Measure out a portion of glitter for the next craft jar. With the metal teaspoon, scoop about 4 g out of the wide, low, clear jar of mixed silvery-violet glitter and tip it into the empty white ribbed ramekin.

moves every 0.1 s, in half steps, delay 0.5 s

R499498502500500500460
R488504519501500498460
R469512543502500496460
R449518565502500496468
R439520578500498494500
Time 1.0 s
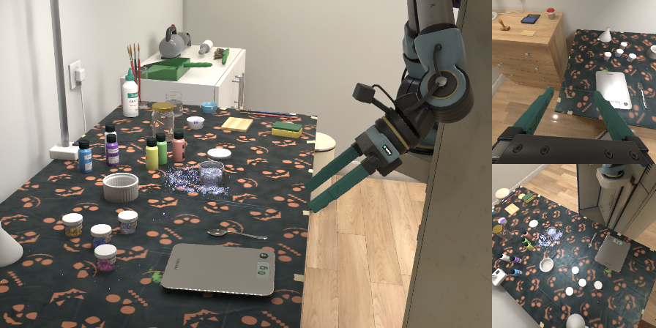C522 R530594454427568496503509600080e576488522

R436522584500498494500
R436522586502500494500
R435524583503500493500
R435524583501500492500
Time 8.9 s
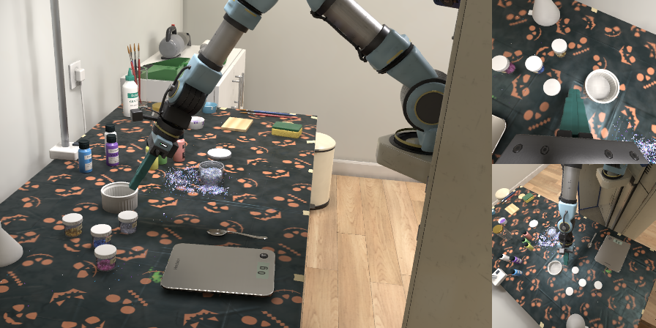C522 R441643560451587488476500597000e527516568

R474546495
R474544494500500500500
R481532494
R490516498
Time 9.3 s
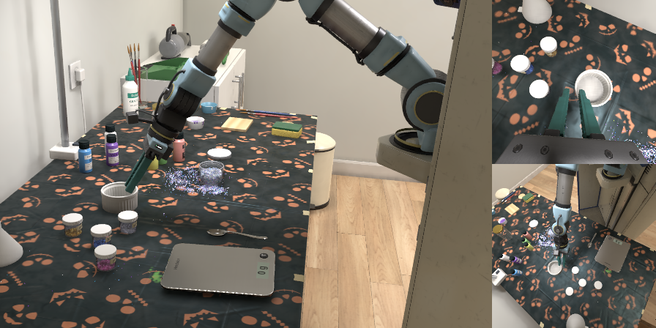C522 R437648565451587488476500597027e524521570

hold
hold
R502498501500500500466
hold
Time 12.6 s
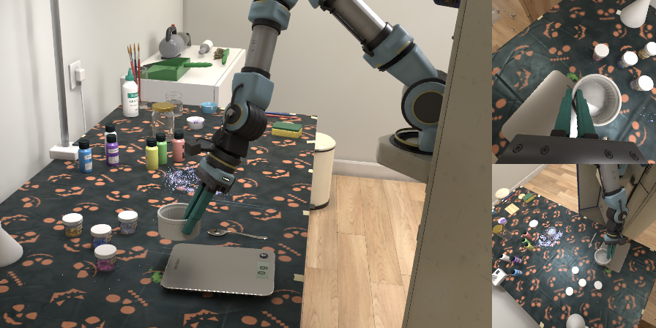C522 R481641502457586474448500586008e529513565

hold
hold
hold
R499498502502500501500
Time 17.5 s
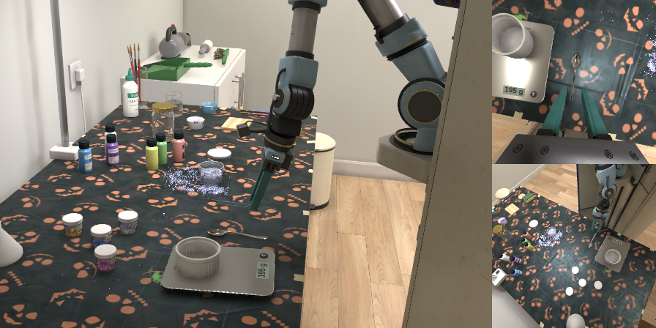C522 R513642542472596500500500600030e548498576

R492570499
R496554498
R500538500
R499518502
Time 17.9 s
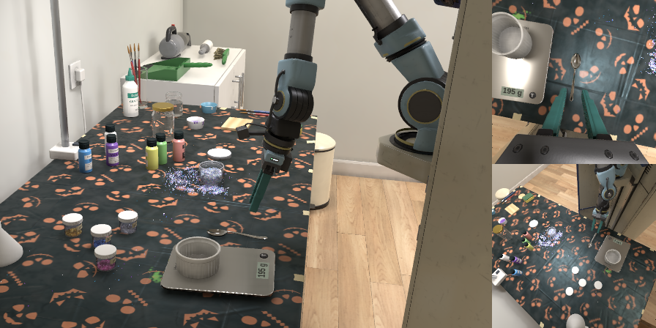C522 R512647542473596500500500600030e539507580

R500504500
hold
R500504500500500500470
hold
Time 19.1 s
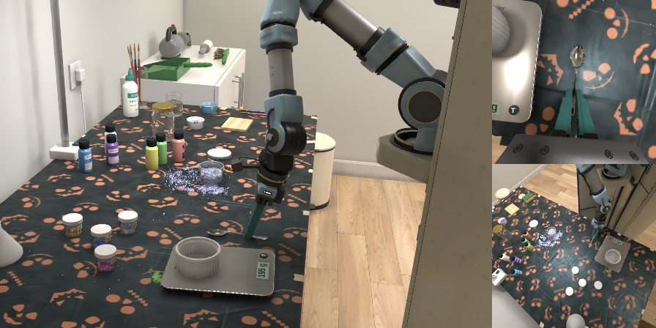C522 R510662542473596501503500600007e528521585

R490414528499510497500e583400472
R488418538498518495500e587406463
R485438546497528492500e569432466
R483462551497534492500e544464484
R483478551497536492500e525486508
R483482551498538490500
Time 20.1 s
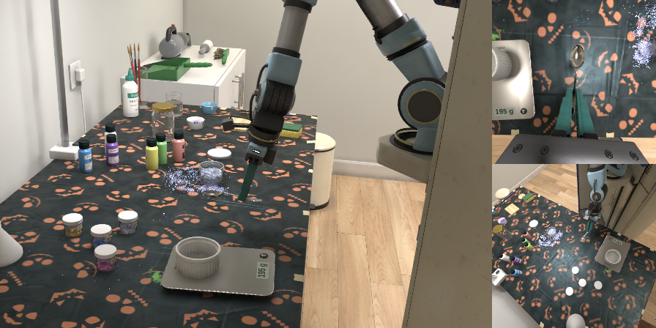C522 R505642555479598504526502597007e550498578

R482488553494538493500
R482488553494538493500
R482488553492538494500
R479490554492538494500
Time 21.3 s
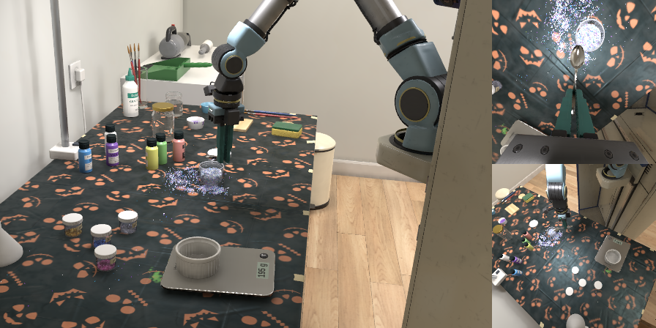C522 R493634590500600499591501542007e555506604

R498498504500502500500
hold
hold
R503498499
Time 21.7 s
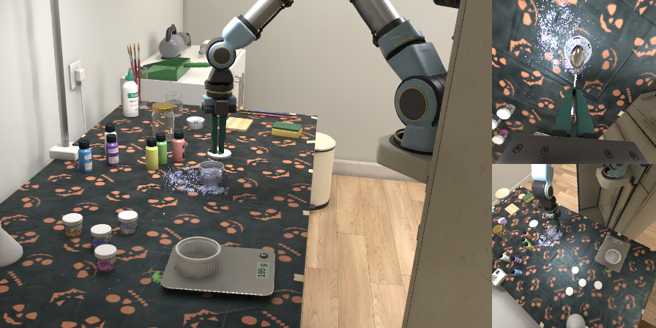C522 R489633598501600494597500523007e556509608

hold
hold
R500500500486500496500
R499502502474500494500
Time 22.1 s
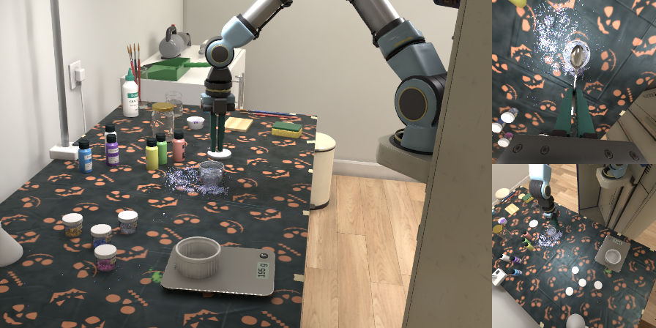C522 R489633599501600493598500521007e556509608

R502502505466500492500
R501500503462500493500
R501500503462500493500e513572571
R500500504462500493500
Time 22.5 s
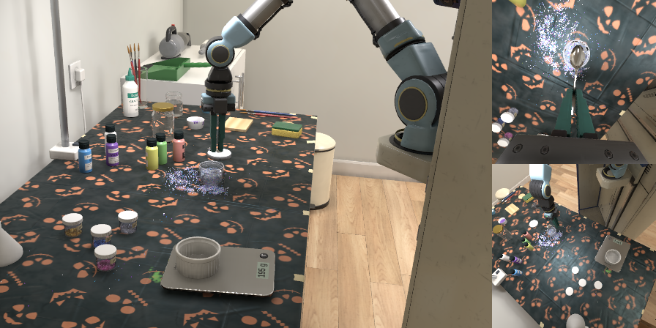C522 R489633599502599490598500522007e556511610

R500500504462500493500
R500502504463500491500
R500512504471500492500
R500524506482500497500
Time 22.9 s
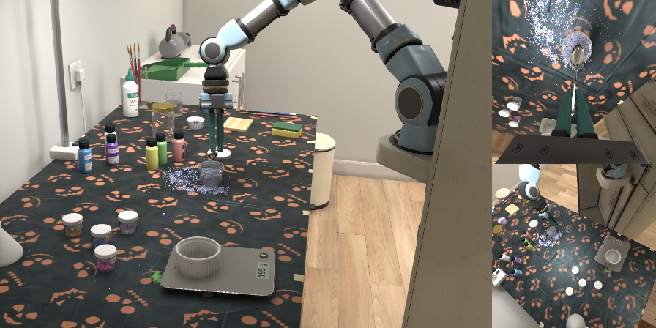C522 R489633600508593464598500522007e559524625

R500530506497500501500
R500532506512500503500
R500530504524500506500
R500526504532500507500
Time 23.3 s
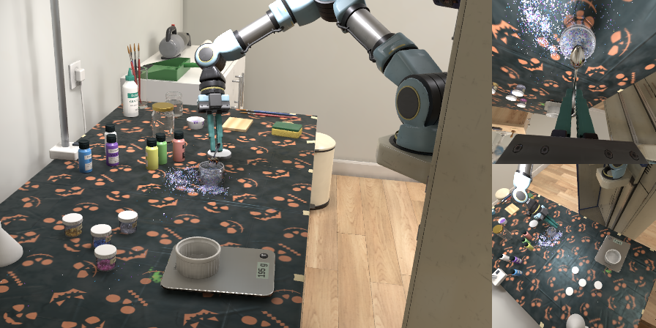C522 R489635601513579441598500522007e559539635

R499518502534500508500
R500516500534500508500
R501512498534500508500
R502510494534500506500
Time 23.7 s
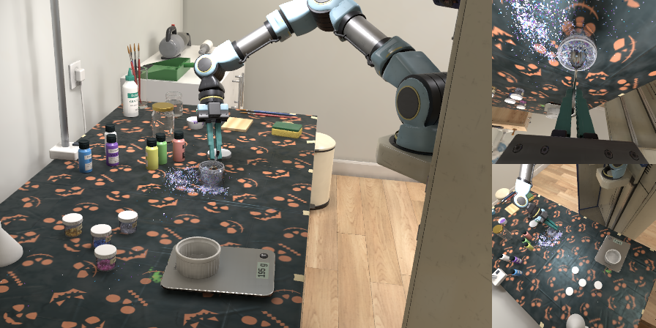C522 R489642602512583445598500522007e557541635

R504506491533500505500
R502504490532500507500
R502504490534500508500
R502504490534500508500
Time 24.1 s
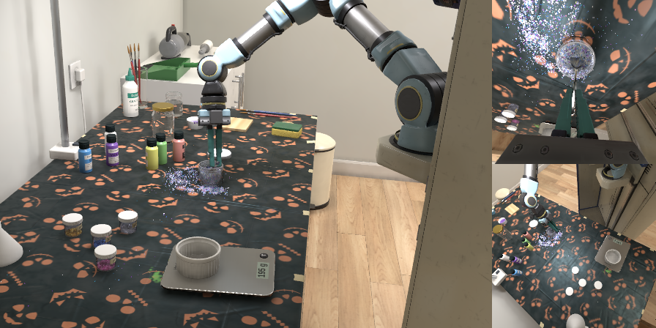C522 R488646602507594468598500522007e555529626

R504502491534500508500
R503500493532500507500
R501494492532500507500
R500488494532500507500
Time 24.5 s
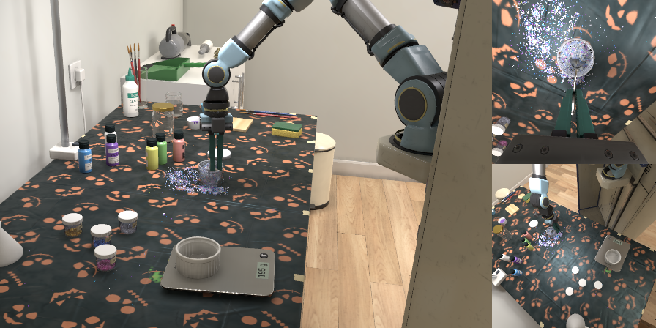C522 R489648601502600492598500522007e549518612

R500484494527500507500
R502484496522502505500
hold
hold
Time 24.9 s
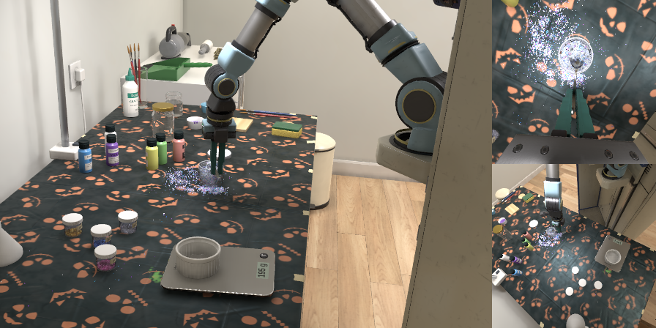C522 R489648599497599516598500522007e542510592

R502498501500500500500
hold
hold
R500500500
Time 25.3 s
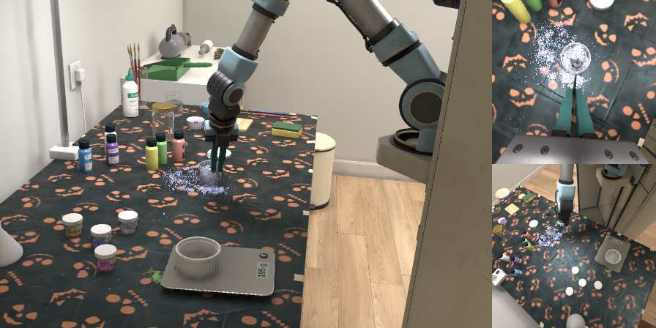C522 R489645598493595532598500521007e539506577

hold
hold
hold
hold
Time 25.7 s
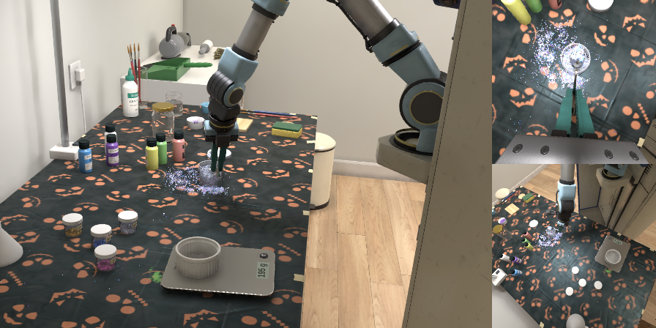C522 R489645598493595532598500521007e539506577

hold
R500488494
R500480485
R498482462500498500500
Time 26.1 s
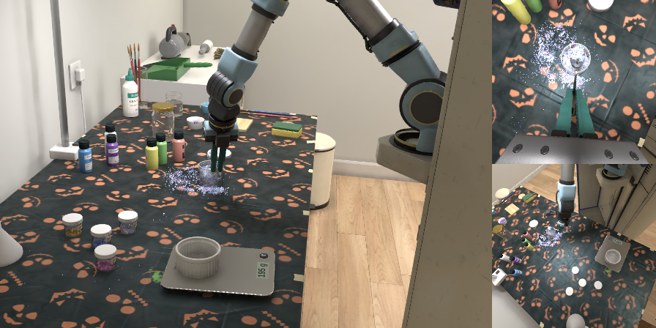C522 R489646598493595532598500521007e539507577

R495488439500496500500
R493490419500496500500
R492492405498496499500
R491494398498496499500
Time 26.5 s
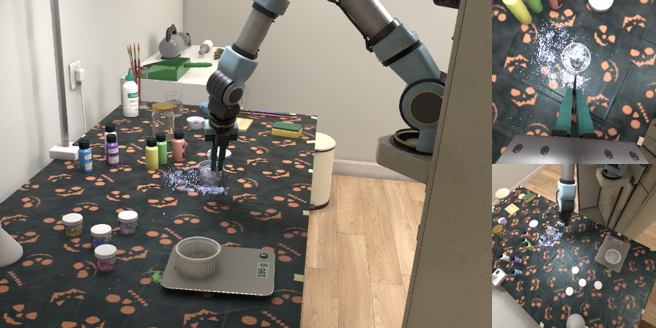C522 R489643597493595532598500521007e540505576

R490496396498494499500
R492496397500494500500
R493496397500494500500
R495496398498496499500
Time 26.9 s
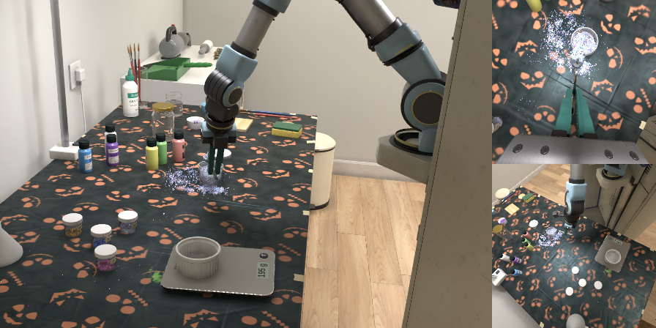C522 R488642580492595531597500524007e539504568

R498496397498496499500e488508462
R502496397498494499500
R504496398497494501500
R509498397497496501500
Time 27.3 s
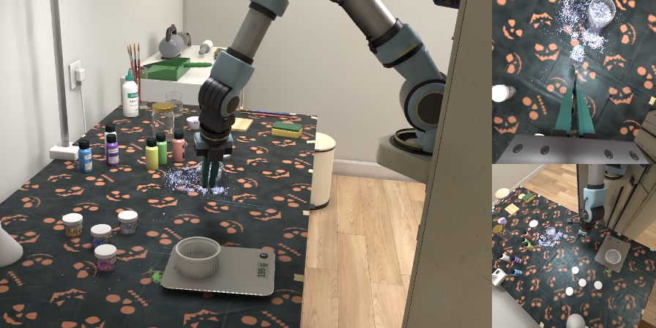C522 R486641558491595531596500528007e537505558

R509498395498496499500
R512500399500494500500
R514500400500494500500
R517500399498494499500
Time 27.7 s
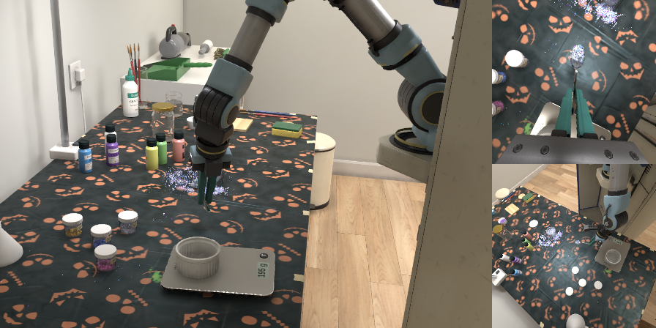C522 R486640535490595529595500532007e535507548

R516498400498496499500
R518500406498496499500
R515500417498496499500
R512500436
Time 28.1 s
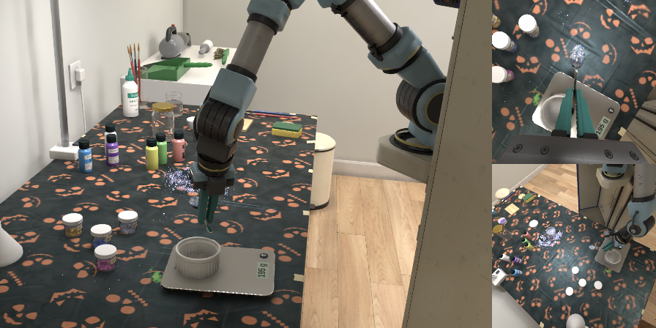C522 R488640512489595528593500536007e534510537

R508498451499498502500
R504498469e498510488
R504498486500498500500
hold
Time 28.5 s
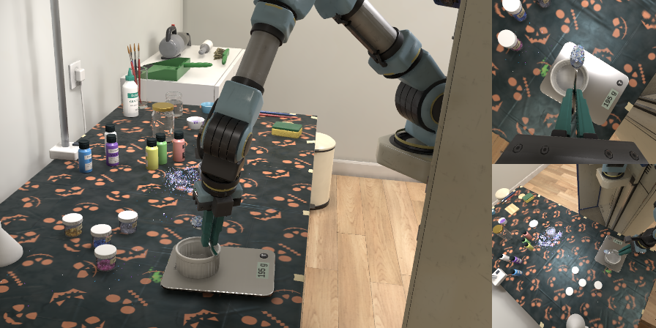C522 R491641492489596527592500538007e533514526

hold
R500498500
hold
hold
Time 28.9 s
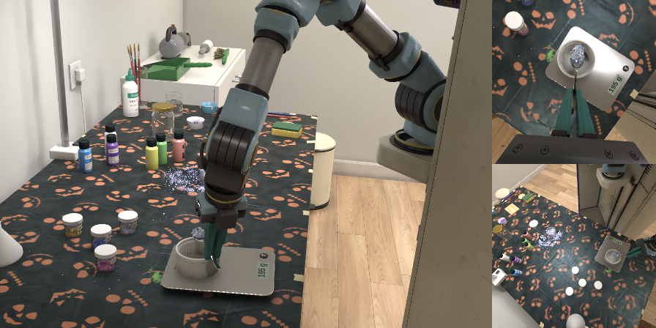C522 R493641484488596527592500540007e533516523

hold
R501500503489500495500
R501500503476500490500
R499498502469500487500
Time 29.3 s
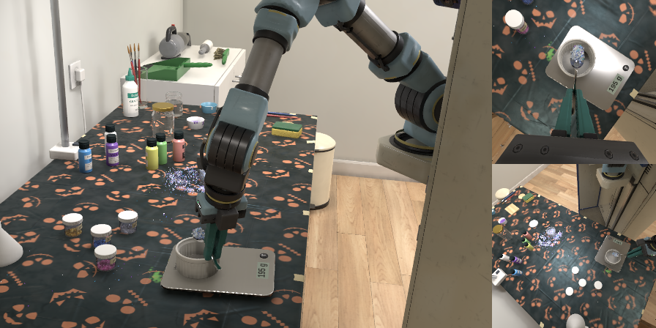C522 R493641484488596527592500540007e533516523

R499498502465500485500
R500496506465500485500
R499492508465500485500
R495488511465500485500
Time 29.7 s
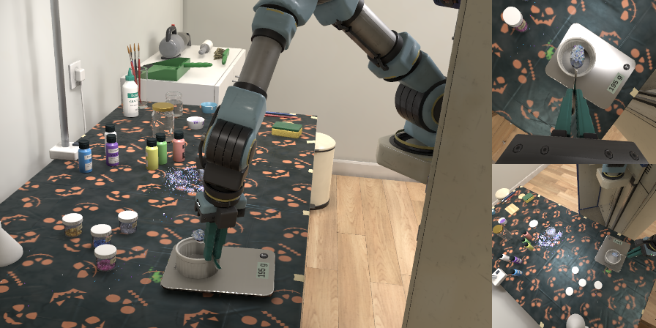C522 R493641485492598519592500540007e532515528

R495486513466500483500
R496484514466500483500
R496484514465500485500
R496484516465498485500
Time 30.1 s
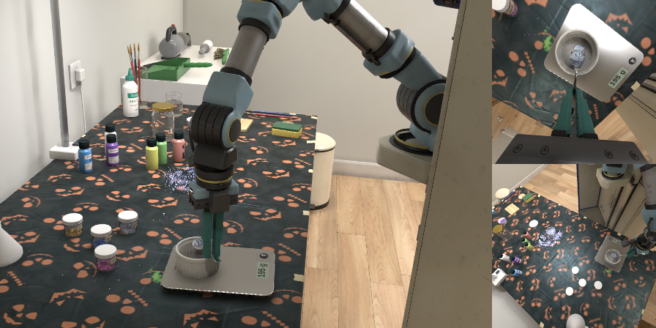C522 R492640485503600493592500540007e527516546

R494482515463498484500
R494482515463500484500
R494482515465500485500
R494480515465500485500
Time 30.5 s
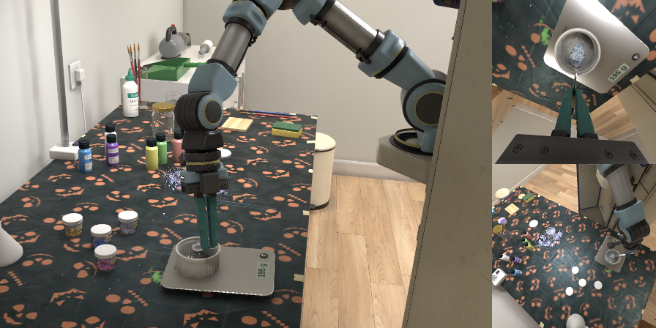C522 R491637488514593467592500539007e522523569

R496480514467500486500
R497484512474500489500
R499490508482500490500
R499494502
